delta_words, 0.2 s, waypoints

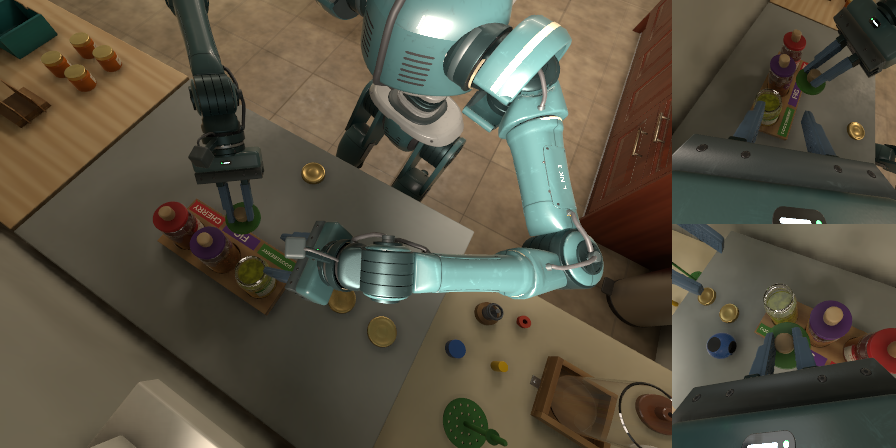R -161 530 243, 9 76 -64, -99 0 -14, 24. L -73 488 150, -71 64 29, 37 0 93, 52. Base. Camera 1571, 4 92 39, 100 -4 0

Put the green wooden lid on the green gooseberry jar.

R right 5 up 3 near 29 close 12 L right 0 B500500500
